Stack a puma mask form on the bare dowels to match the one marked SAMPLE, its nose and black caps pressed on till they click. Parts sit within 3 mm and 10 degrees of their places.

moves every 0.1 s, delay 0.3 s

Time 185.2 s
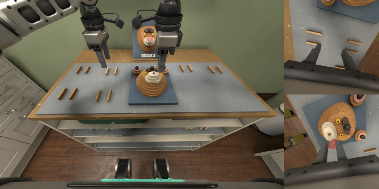C550 R510557328501600500502500600023e575502299 L456563347500600500502500400059e405524300 E500550

R501502500500500500500
hold
hold
hold
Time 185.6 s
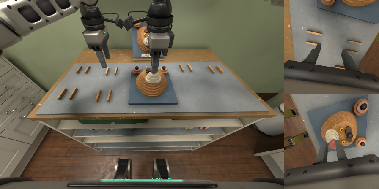C550 R508559328500600500499500600023e574502300 L456563347500600500502500400059e405524300 E500550

hold
R500501501
R500503501
R500505501
R500506501
R500507500
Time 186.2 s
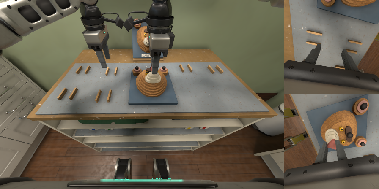C550 R508559328500600500499500600023e574503300 L456563347500600500502500400059e405524300 E500550

R500508500
R500508500
R501507500
R501508500
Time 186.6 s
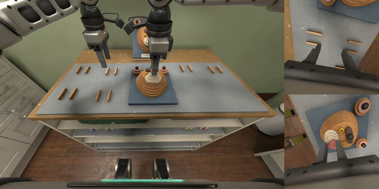C550 R508562328500600500499500600023e574504300 L456563347500600500502500400059e405524300 E500550

R501507500
R501505500
R501503500
R501502500
R501501500
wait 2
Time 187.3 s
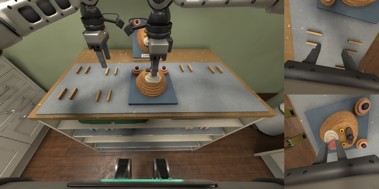C550 R508562329500600500499500600023e574504300 L456563347500600500502500400059e405524300 E500550

R501501500499500500515
R501501500499500500509
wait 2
R499498500
R499494500
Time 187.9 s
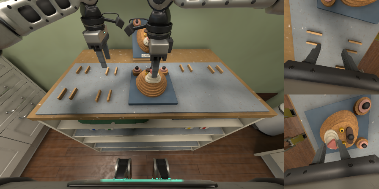C550 R508562328500600500499500600032e574505300 L456563347500600500502500400059e405524300 E500550

R503489500
R510484499
R522484498500500500528e518492489
R536487497e530494484
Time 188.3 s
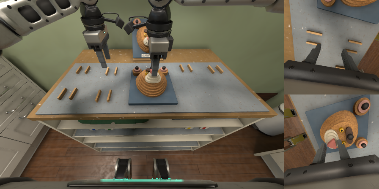C550 R508561328500600500499500600032e574504300 L456563347500600500502500400059e405524300 E500550

R548491496e539500480
R554494495e543505477
R555496495e541508475
R552497496e536509475
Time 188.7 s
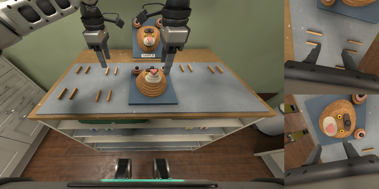C550 R523554327500600500499500600060e586502294 L456563347500600500502500400059e405524300 E500550

R542497497
R528497498
R515499498
hold
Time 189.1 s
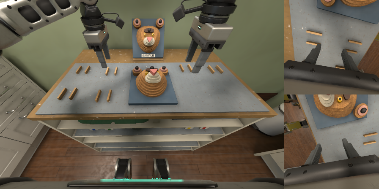C550 R544552326500600500499500600060e602506283 L456563347500600500502500400059e405524300 E500550

R501500500
hold
hold
hold
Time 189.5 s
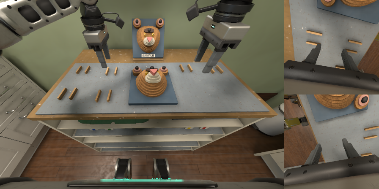C550 R548552325500600500499500600060e605507281 L456562347500600500502500400059e405524300 E500550

hold
hold
hold
hold
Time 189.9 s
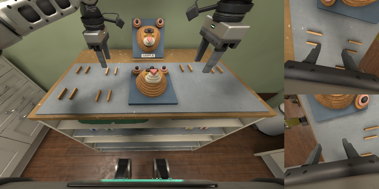C550 R548552325500600500499500600060e604507281 L456562347500600500502500400059e405524300 E500550

hold
hold
hold
hold
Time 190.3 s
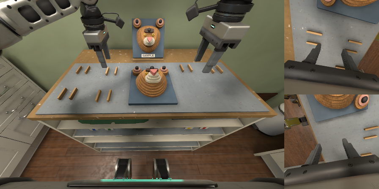C550 R548552325500600500499500600060e604507281 L456562347500600500502500400059e405524300 E500550

done
